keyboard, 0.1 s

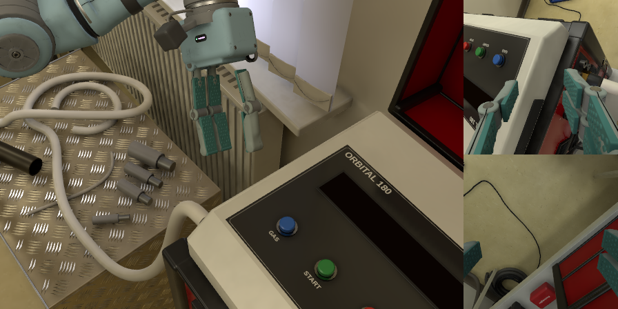R -93 656 -125, 0 100 0, 17 0 99, 120. L -3 483 409, 15 71 -68, -72 55 41, 51. Camera 1781, -1 78 62, 100 1 0

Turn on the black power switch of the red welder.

L> f12 w10 k5 q6 j5 x22
